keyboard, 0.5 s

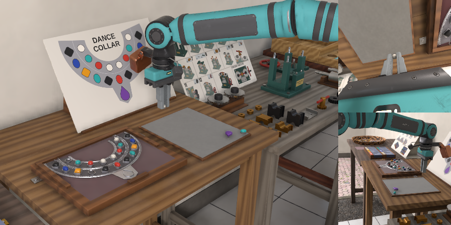R -13 553 1233, 1 100 0, -73 1 -68, 12. Camera 1450, 0 43 90, 100 -1 0

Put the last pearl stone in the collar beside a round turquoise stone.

> a97 r3 s99 x12
